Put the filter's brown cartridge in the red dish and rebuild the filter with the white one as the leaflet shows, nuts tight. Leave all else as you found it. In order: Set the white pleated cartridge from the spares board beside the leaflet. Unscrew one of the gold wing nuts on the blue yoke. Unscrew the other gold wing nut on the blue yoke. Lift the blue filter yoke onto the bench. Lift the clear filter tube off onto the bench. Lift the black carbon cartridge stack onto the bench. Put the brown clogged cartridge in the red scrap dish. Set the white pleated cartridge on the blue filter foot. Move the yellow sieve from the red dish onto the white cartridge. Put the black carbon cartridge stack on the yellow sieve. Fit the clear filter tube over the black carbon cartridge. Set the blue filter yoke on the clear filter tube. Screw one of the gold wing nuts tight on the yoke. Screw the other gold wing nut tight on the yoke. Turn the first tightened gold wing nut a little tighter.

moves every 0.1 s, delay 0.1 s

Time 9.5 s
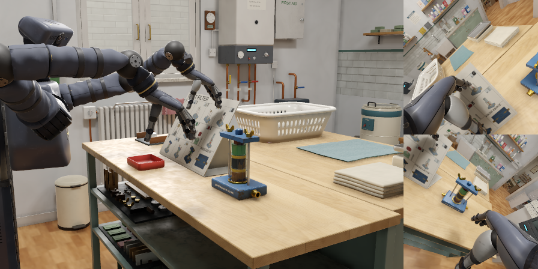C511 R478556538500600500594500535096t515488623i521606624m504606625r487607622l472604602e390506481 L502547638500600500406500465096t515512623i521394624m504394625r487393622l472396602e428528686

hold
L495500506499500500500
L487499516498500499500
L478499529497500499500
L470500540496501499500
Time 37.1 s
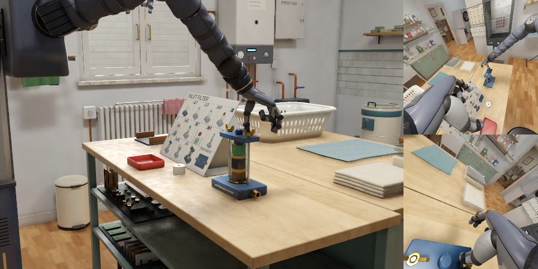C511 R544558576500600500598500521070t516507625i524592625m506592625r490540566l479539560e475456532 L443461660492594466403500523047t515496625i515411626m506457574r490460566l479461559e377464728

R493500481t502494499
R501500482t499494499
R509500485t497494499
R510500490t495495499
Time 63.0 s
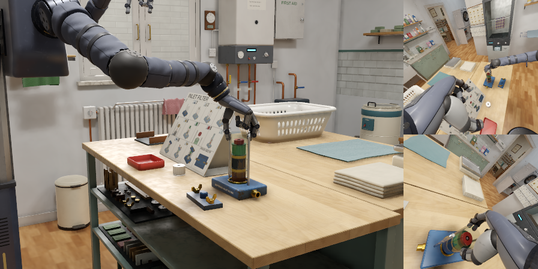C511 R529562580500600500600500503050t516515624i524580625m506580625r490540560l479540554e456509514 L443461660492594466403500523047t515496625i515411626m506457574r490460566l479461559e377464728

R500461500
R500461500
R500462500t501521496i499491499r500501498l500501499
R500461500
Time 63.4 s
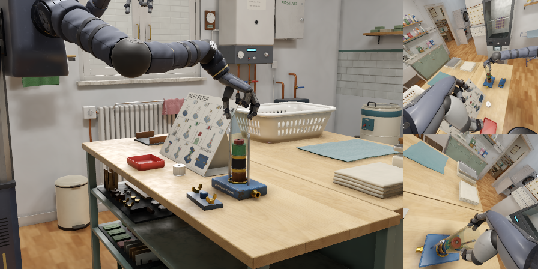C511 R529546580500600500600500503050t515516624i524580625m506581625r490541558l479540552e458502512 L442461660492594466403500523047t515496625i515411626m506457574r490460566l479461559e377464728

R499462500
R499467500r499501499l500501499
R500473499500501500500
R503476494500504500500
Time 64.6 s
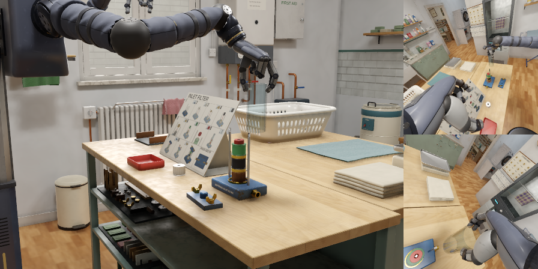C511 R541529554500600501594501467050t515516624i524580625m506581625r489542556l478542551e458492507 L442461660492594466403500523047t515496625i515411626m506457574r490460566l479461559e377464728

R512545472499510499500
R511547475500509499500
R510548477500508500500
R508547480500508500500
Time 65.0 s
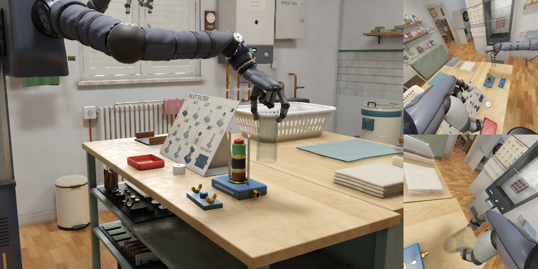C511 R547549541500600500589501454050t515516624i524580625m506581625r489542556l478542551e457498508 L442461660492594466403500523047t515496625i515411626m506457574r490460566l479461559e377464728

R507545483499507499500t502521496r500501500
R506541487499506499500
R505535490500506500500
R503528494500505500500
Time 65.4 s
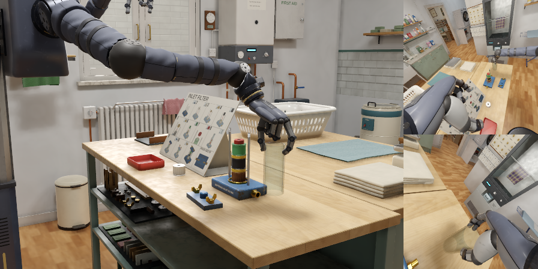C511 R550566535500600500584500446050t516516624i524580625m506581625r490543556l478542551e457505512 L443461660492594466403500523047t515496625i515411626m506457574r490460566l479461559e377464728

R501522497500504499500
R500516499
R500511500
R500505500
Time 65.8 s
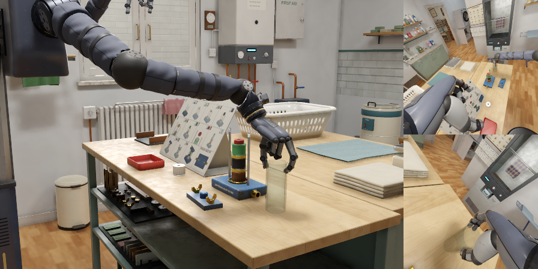C511 R551577533500600500581500441050t516516624i524580625m506581625r490543556l478542551e457511517 L442461660492594466403500523047t515496625i515411626m506457574r490460566l479461559e377464728

hold
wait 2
R500501500t500510499i499495500m500494499
Rt499500500i500499500m500499500
R499502500t500498500i500502500m500502500
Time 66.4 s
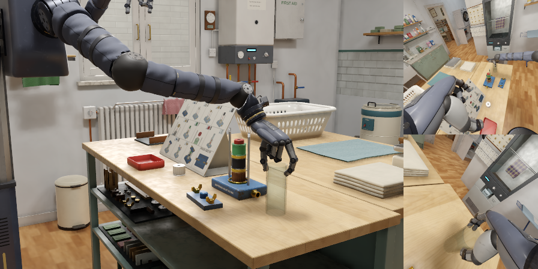C511 R551578533500600500581500441050t516515624i524580626m506581625r490543556l478542551e457512517 L442461660492594466403500523047t515496625i515411626m506457574r490460566l479461559e377464728

R499500500t500498500i500503500m500503500
R500489500t500497500i500504500m500504500
R500476500500501500500t500492500i500508500m500508500r500499502l500499501
R497472502502502498500t500484500i500514500m500515500r500500504l501497503
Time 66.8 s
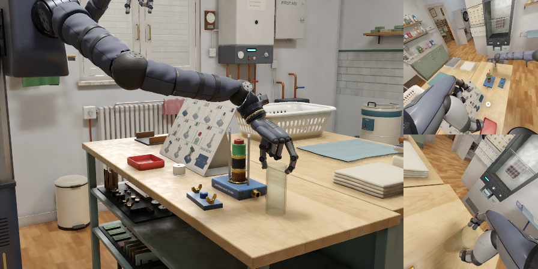C511 R551573533500600500581500441060t516510625i524585626m506586625r490543556l478542551e457509515 L443461660492594466403500523047t515496625i515411626m506457574r490460566l479461559e377464728

R492474507505504496500t500481500i500516500m500521500r500499504l500499504e495483483
R481477518510508493500t500482499i500512500r500498506l501499503
R471481528513511490500r500498505l500501504
R464488534513511488500i500505499r500499504l501499505
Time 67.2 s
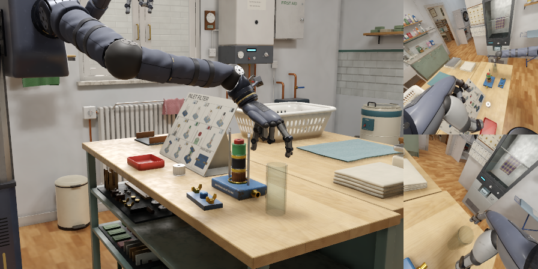C511 R545564539509599510575500434096t516491624i524602626m506605626r490541562l478540555e454504509 L442461660492594466403500523047t515496625i515411626m506457574r490460566l479461559e377464728

R461494537513511487500t499498500
R460501539513512487500r500500502
R460506539512512487500
R463511538511511487500
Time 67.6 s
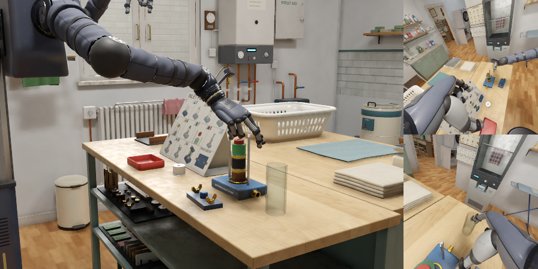C511 R529562555532592525562499422096t515487623i524604625m506606625r490540565l479539559e448503503 L442461660492594466403500523047t515496625i515411626m506457574r490460566l479461559e377464728

R467515535510510486500e481541513
R474518530508510487500e483540517
R482517524507508489500
R492514517505506492500
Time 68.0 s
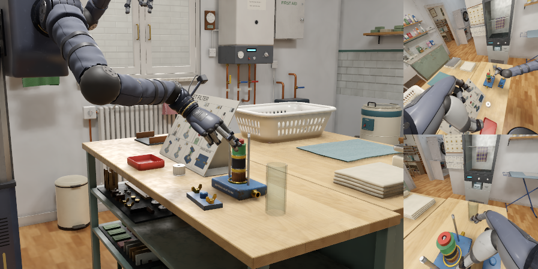C511 R517568571555578530549500413096t515488623i524604625m506606625r490540566l479539559e438523510 L442461660492594466403500523047t515496625i515411626m506457574r490460566l479461559e377464728

R499511510503504495500
R501506504
hold
hold
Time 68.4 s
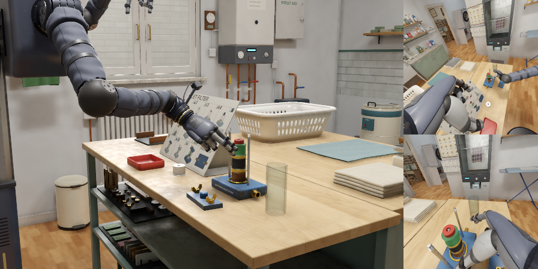C511 R517571573559575530545500411096t515488623i524604625m506606625r490540566l479539559e437527513 L442461660492594466403500523047t515496625i515411626m506457574r490460566l479461559e377464728

R500500500
hold
Ri498502499m499493500
Ri496502499m498470495
Ri493502499m499446475
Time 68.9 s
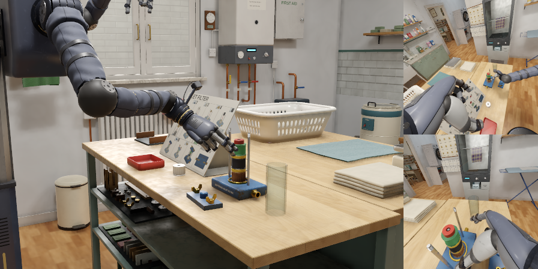C511 R517571573559575530546500411096t515488623i523604625m506602625r490540566l479539559e437527513 L442461660492594466403500523047t515496625i515411626m506457574r490460566l479461559e377464728

Ri493502499m500448459
Rm501468456
Rm500491474
Rm501497492
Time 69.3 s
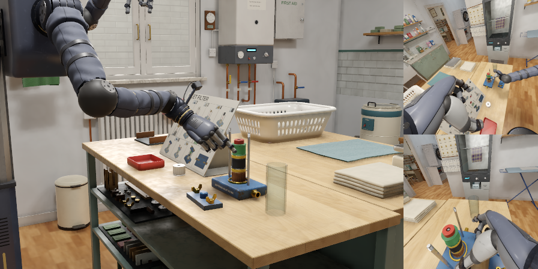C511 R517571573559575530546500411072t515488623i516605624m505546587r490540566l479539559e437527513 L442461660492594466403500523047t515496625i515411626m506457574r490460566l479461559e377464728

Rm500499496
Rt500508501i500497501
R504504502t500516501i500489501
R510509505500500499500t500515501
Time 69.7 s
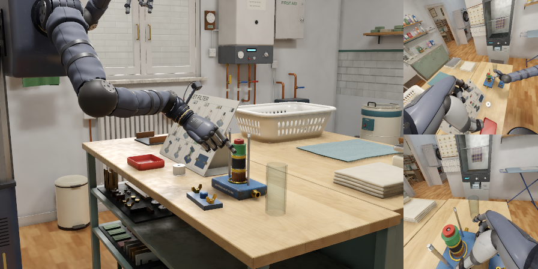C511 R517571573559575530546500411070t515489623i515605624m506543576r490540566l479539559e437527513 L442461660492594466403500523047t515496625i515411626m506457574r490460566l479461559e377464728

R515513508t500507500i500487500
R517515509t500504500i500495500
R514513508t500504500
R509509505t500502500i500498500
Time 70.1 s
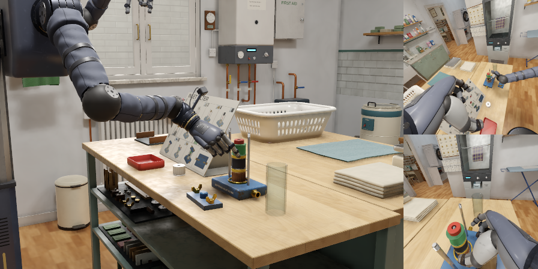C511 R523576576560574530546500411048t515503624i515590625m506543575r490540566l479539559e438531519 L442461660492594466403500523047t515496625i515411626m506457574r490460566l479461559e377464728

R504504502t500501500
hold
hold
hold
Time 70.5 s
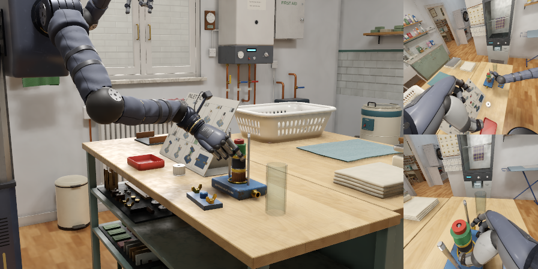C511 R525579578560574530546499411045t515506624i515588625m506543575r490540566l479539559e439533521 L442461660492594466403500523047t515496625i515411626m506457574r490460566l479461559e377464728

R507507504t500504500i500495500
R512512507t500512500i500487500
R509509506i500487500e506502509
R503502502501500500500t500511500i500488500e504499502
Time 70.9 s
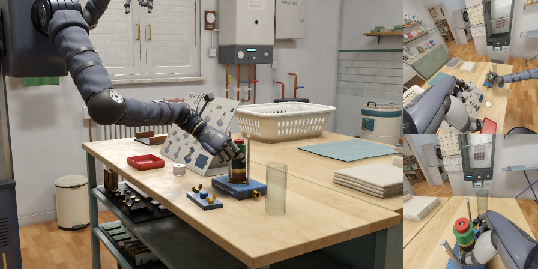C511 R528582579560574530546500411039t515510624i515583625m506543575r490540566l479539559e440535524 L442461660492594466403500523047t515496625i515411626m506457574r490460566l479461559e377464728

Rt500509500i500495500
Rt500498500i500499500
R500500500t501503499i501493499m500500499r500500499l500500499
Rt501509498i501486497m501500497r500500497l500500497
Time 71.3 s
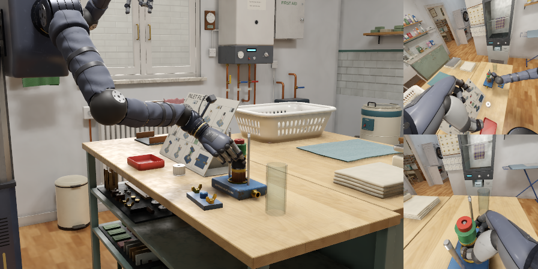C511 R528582579560574531545500411027t515518625i515576625m506543574r490540566l479539559e440534525 L442461660492594466403500523047t515496625i515411626m506457574r490460566l479461559e377464728

R500498500t502516497i502483496l501500497
R500490500i501485497m500500497r500500497
R499481500t501518497i502483497m500500497r500500497l501501497
R499470500m500500497
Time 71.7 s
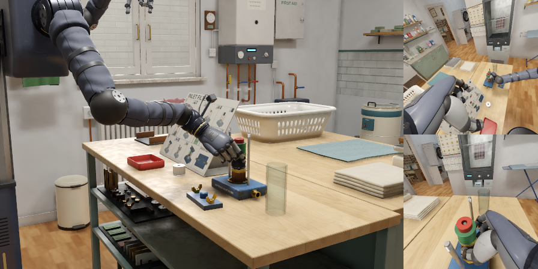C511 R529581580560574531546500411026t515517624i515573625m507543571r490540563l479539557e441534524 L443461660492594466403500523047t515496625i515411626m506457574r490460566l479461559e377464728

R500461500m500500497r500500497e508488492
R500458500t502517497m500500497r500501497l500500498e510486492
R500458500e510487493
R500459500i502482496m500500497r500501497l500501498e510488495
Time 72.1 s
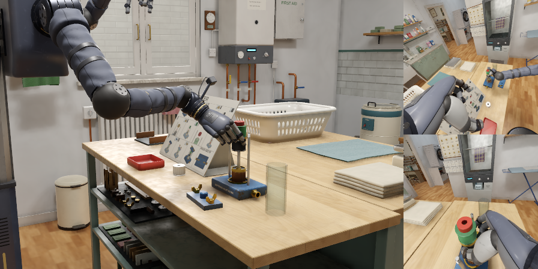C511 R529565579560574531545500411025t514518624i515573625m506543567r490540560l479540554e443529521 L442461660492594466403500523047t515496625i515411626m506457574r490460566l479461559e377464728

R499460499500501500500e510489497
R497466494499504500500
R494474487500508500500m500501498r500501499l500501499
R491488475500512500500
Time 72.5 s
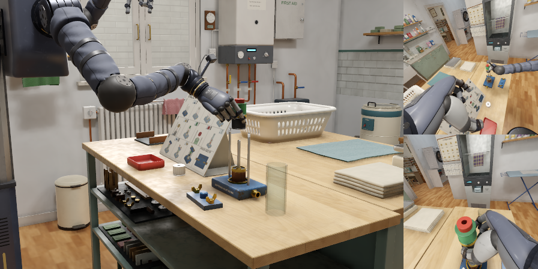C511 R528549578560574529543500410025t515518624i515573625m506543565r490541557l479541552e447525519 L442461660492594466403500523047t515496625i515411626m506457574r490460566l479461559e377464728

R490501464500515500500
R491515460500515500500e487498485
R493526459500514500500e485499486
R496533461499513500500e484503490
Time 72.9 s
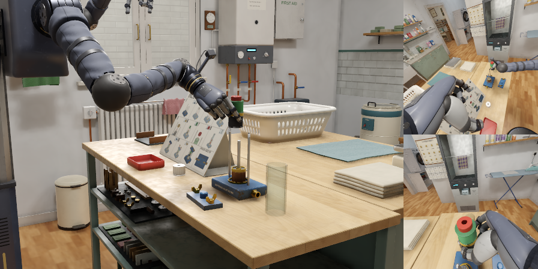C511 R524548564565574517525500403026t515518624i515573625m506544563r490542556l478542551e444524515 L442461660492594466403500523047t515496625i515411626m506457574r490460566l479461559e377464728

R498537464499512500500e485506495
R500539467500512500500
R501541470500511500500e482519508
R503543472500510500500e484521513
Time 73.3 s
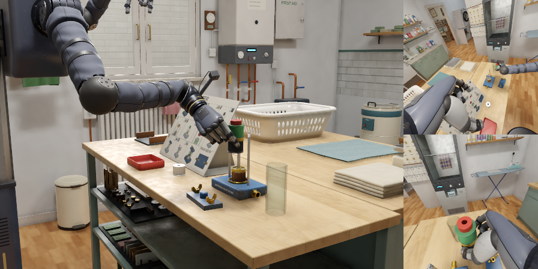C511 R523564548567574504506500400026t515518624i515573625m506544563r490542556l478542551e437526512 L442461660492594466403500523047t515496625i515411626m506457574r490460566l479461559e377464728

R503544474500510500500e489518514
R504541477500509500500e490520519
R504539481500508500500e493519521
R504535485500507500500
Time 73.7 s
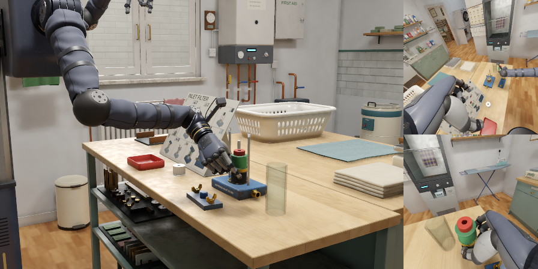C511 R525583535566575495492500400026t515518624i515573625m506544563r490542556l478542551e431535518 L442461660492594466403500523047t515496625i515411626m506457574r490460566l479461559e377464728

R504530489499506500500
R503525493500505500500
R502520496500504500500
R500514498e499508514
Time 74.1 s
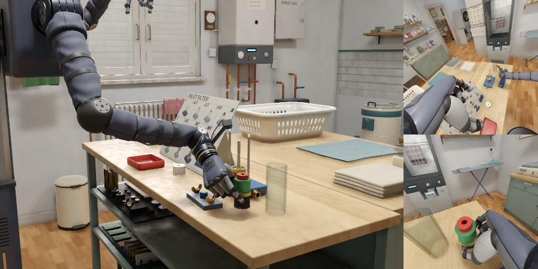C511 R527598530565575488481500402026t515518624i515573625m506544563r490542556l478542551e432540528 L442461660492594466403500523047t515496625i515411626m506457574r490460566l479461559e377464728

R499510500500501500500e496508512
hold
hold
hold
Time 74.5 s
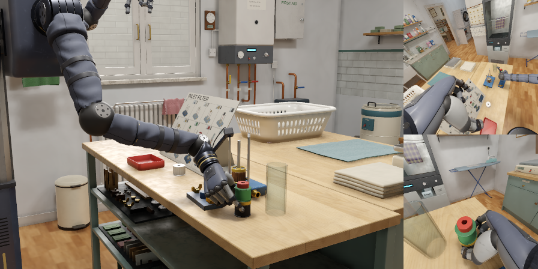C511 R527602529565574487480500402026t515518624i515573625m506544563r490542556l478542551e431542531 L442461660492594466403500523047t515496625i515411626m506457574r490460566l479461559e377464728

hold
R500501499t501509499i501491499
R500502499t500501500i500500501
Rt500499500i500502500
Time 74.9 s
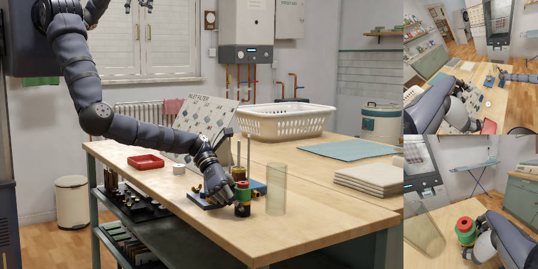C511 R527602529565574487480500402027t515517624i515574626m506544563r490542556l478542551e431542531 L442461660492594466403500523047t515496625i515411626m506457574r490460566l479461559e377464728

Rt500497500i500503500
Rt500496500i500503499
R499499500t499492500i500508500m500499503r500499502l500499501
R492492501t500490500i500512500m500500506r500499504l500499504
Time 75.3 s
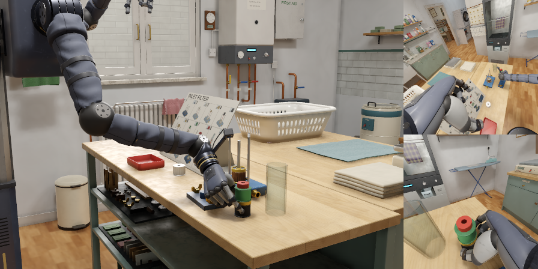C511 R527602529565575487480500402033t515513624i515578625m506544564r490542557l478541551e431543531 L443461660492594466403500523047t515496625i515411626m506457574r490460566l479461559e377464728

R483484502t500493500m500500507l500499503
R478480503m500500506r500499507l501499505
R477480504500498500500m500500505r500499505l500500503e475504491
R479481511500493500500m500500504r500499505l500500503e474503491
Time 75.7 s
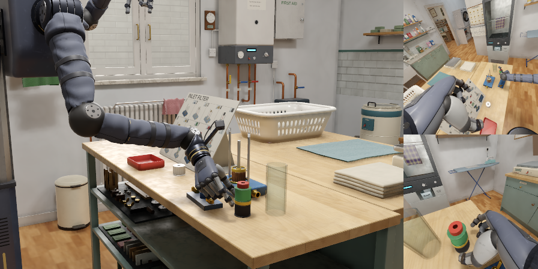C511 R518594530565575488481500402045t515506624i515588626m506544572r490540564l478540557e423543525 L442461660492594466403500523047t515496625i515411626m506457574r490460566l479461559e377464728

R482482520500488501500l500500502
R486481530500484501500
R488482539500482501500l501499502
R493483545500481500500e500496493
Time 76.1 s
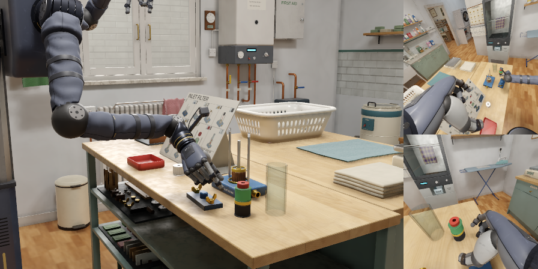C511 R512587541566575500500500400045t515506624i515588626m506544574r490540566l478540558e417542521 L442461660492594466403500523047t515496625i515411626m506457574r490460566l479461559e377464728

R498486548500481501500e507496497
R504490546500481501500e511498502
R509494543500482501500e513500504
R511498535500484501500e514500504
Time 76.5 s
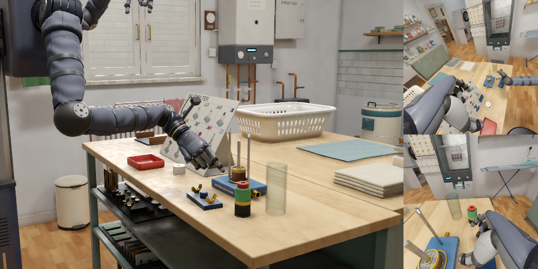C511 R512582562562576518528500404045t515506624i515588626m506544574r490540566l479539560e419541520 L442461660492594466403500523047t515496625i515411626m506457574r490460566l479461559e377464728

R512500526500487500500e512498504
R510502517500490500500e509498502
R507503509500493500500e506498500
R503502504
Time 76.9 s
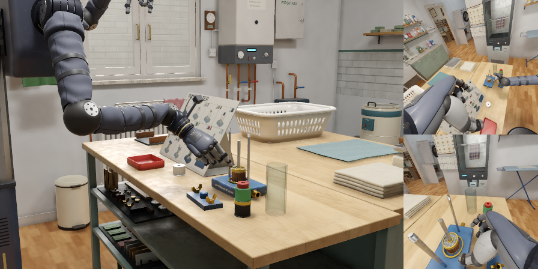C511 R516582572558577528544500410045t515506624i515588626m506544574r490540566l479539560e424540522 L442461660492594466403500523047t515496625i515411626m506457574r490460566l479461559e377464728

hold
R500500500
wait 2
R504504502
R509509505
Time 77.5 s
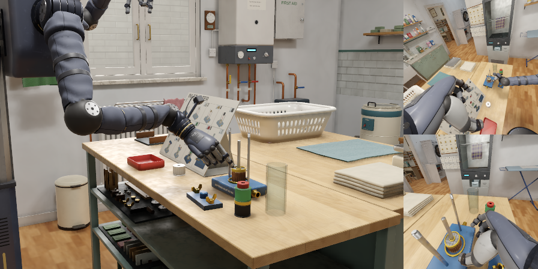C511 R517583573557577529545500411045t515506624i515588626m506544574r490540566l479539560e425540522 L442461660492594466403500523047t515496625i515411626m506457574r490460566l479461559e377464728

R515514509
R517516510
R514513508
R509508505
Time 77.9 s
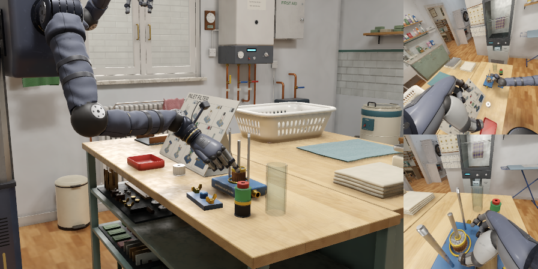C511 R523589577557577529545500411045t515506624i515588626m506544574r490540566l479539560e428543530 L442461660492594466403500523047t515496625i515411626m506457574r490460566l479461559e377464728

R504504502
hold
hold
hold
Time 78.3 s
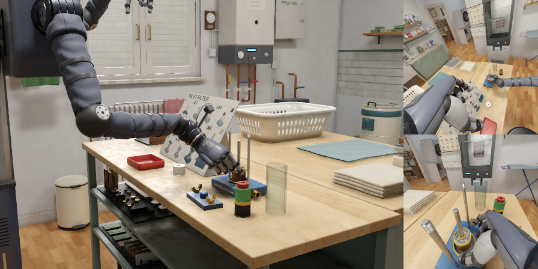C511 R525591578557577529545500411045t515506624i515588626m506544574r490540566l479539560e429544531 L442461660492594466403500523047t515496625i515411626m506457574r490460566l479461559e377464728

R507506504t500504500i500497500
R512511507500499501500t500512500i500489500e510501511
R509508506e508500507
R504502502500500500500t500511500i500489500e503499502
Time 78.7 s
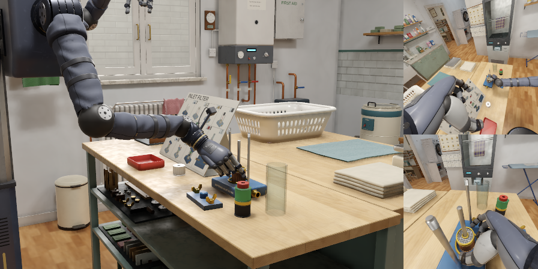C511 R528594579556577529546500411035t515512624i515582626m506544574r490540566l479539560e432544534 L442461660492594466403500523047t515496625i515411626m506457574r490460566l479461559e377464728

R500500500t500509500i500493500
Rt500497500i500494500
Rt501500499i501495499
Rt501506499i501489498m500500498r500501498l500500498
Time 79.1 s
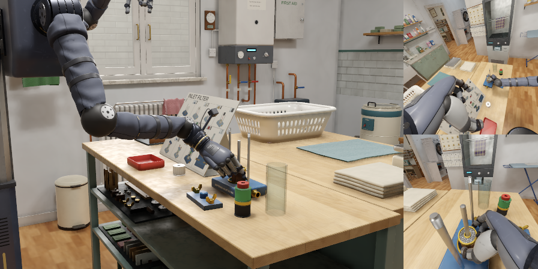C511 R528594580557577529546500411027t515518625i515576626m506544574r490540566l479539560e432544534 L442461660492594466403500523047t515496625i515411626m506457574r490460566l479461559e377464728

R500498500t501516498i502486497m500500497r500500497
R500490500t501516498i502486497m500500497l501500497
R499479500t501517497i502484497m500500497r500500497
R499468500t501517497m500500497r500500497l501501497
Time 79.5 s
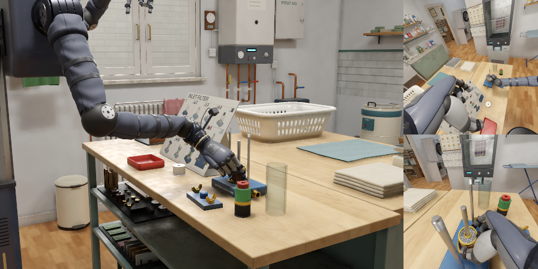C511 R529592579557577529546500411026t515518624i515573625m506544571r490540564l479539558e432543533 L443461660492594466403500523047t515496625i515411626m506457574r490460566l479461559e377464728

R500460500i501483496m500500497e507492490
R501456500t501514498i501485497m500500497r500500497l500500498e509491490
R501456500t501512498i501487497m500500497r500500497l500500498e509492492
R500456500t501514497i502485497m500500497l500500498e510492494
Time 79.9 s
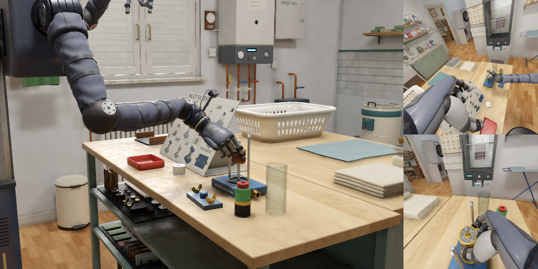C511 R529573579557577529546500411026t515518624i515573625m507544567r491540560l479540554e435540529 L442461660492594466403500523047t515496625i515411626m506457574r490460566l479461559e377464728

R500456500t501516497i502484497m500500497r499501498l500500498e511491495
R500457500t501517497i502483497r499501498l500501498e512491497
R499460501t501514498i502486497m500501498e512492498
R495467506500496500500t501509499i501491498r500501499
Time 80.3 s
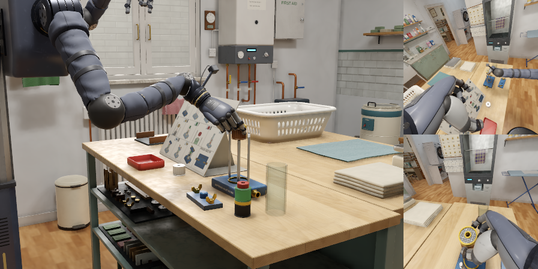C511 R529557579557577529546500411026t515518624i515573626m507544564r490540558l479540552e439537527 L442461660492594466403500523047t515496625i515411626m506457574r490460566l479461559e377464728

R489475512500492500500t501507499i501492498r500502499l500501500
R478483521500490500500t501508499m500500501r500502500
R469489530500489500500i501492499e497503501
R465496535500489500500t501510499i501491499e496505504
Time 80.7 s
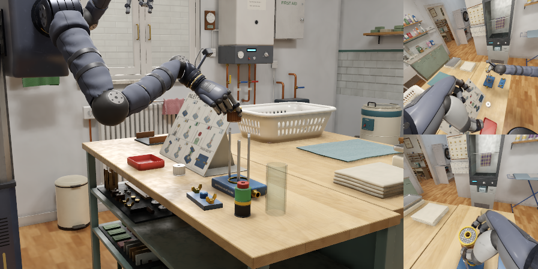C511 R521545587553577536556500417027t515517624i515573625m507545563r490542557l478542551e440536527 L443461660492594466403500523047t515496625i515411626m506457574r490460566l479461559e377464728

R464501536501489500500t501512498i501489498r500501499e494508507
R464506536501489500500t501513498i501487498m500500499e492510509
R464509535500490500500t501511498i501488498l500500499e492511511
R464511534500490500500t500507499i501492499e491511512
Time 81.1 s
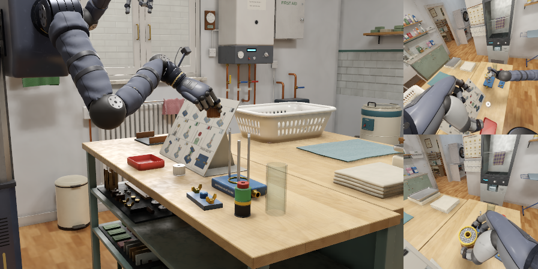C511 R507545601547577543567500426026t515518624i515574625m507545564r490543556l478542552e438538529 L442461660492594466403500523047t515496625i515411626m506457574r490460566l479461559e377464728

R464513534500490500500l501500500e490511513
R464515533500491500500m500500501r500499501e489511513
R465516533501491500500t501508499e488511513
R465519533501491500500e487511513
